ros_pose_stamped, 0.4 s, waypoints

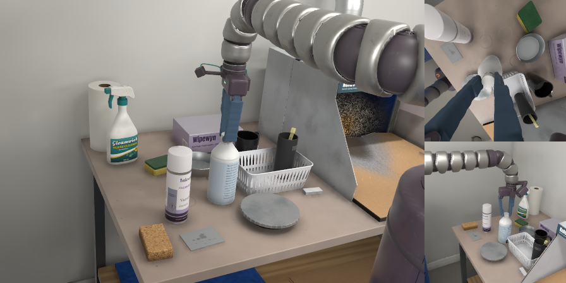R 724 70 212, 1 1 -100, 97 -25 0, 34. Camera -292 635 710, 81 -42 -41, -42 -90 9
pose: {position: {x: 0.7241, y: 0.0704, z: 0.2124}, orientation: {x: -0.791, y: -0.612, z: -0.005, w: 0.001}}
gripper: {position: 0.0341}

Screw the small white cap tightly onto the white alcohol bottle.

pose: {position: {x: 0.7232, y: 0.0652, z: 0.2046}, orientation: {x: -0.836, y: -0.549, z: -0.005, w: 0.001}}
gripper: {position: 0.0245}
